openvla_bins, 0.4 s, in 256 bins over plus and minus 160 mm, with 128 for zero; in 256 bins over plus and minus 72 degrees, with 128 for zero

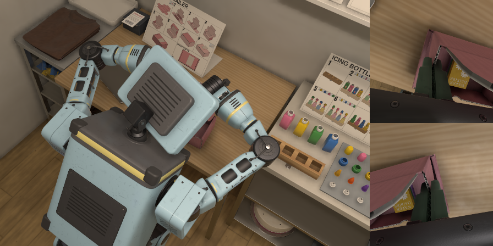R 116 -57 1605, 6 38 92, 86 45 -24, 2. L -71 -141 1650, 4 38 92, 91 36 -19, 2. Base. Camera 1445, 7 -58 -81

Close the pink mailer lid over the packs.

125 154 140 161 153 127 0 134 142 151 161 153 127 0 128 128 128
